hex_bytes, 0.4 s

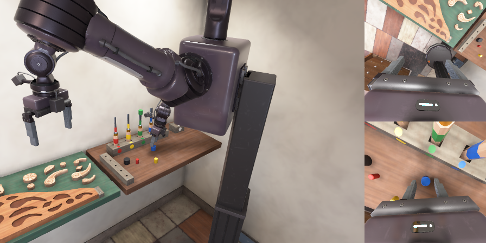R -98 713 1197, -22 97 7, 27 0 96, 46. L -349 365 623, 0 100 0, 36 0 93, 110. Base. Camera 765, 4 43 90, 100 -9 0

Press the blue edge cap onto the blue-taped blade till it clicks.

7AC80E969800800800949800800800800800800000800800800
